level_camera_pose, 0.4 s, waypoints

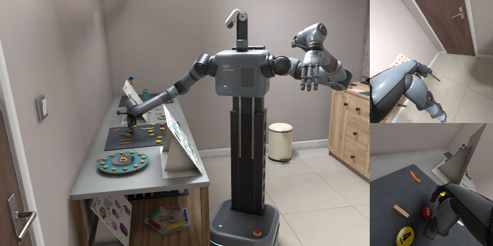R -403 707 2153, 0 100 0, -20 0 98, 25, tips 17 18 108, 27 75 109, 6 43 75, -13 40 67. L 482 284 1338, 0 100 0, 40 0 92, 96, tips 17 13 122, 29 -106 123, 6 -107 125, -18 -107 121. Base. Camera 736, -2 30 95, 100 5 0
R399677788500600500480500598025t500500500i500500500m500500500r500500500 L621571584500600500540500592096t500500500i500500500m500500500r500500500 B500500500

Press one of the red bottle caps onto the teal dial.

R399681789500600500481500598017t500505500i500493500r500499500 L620571584
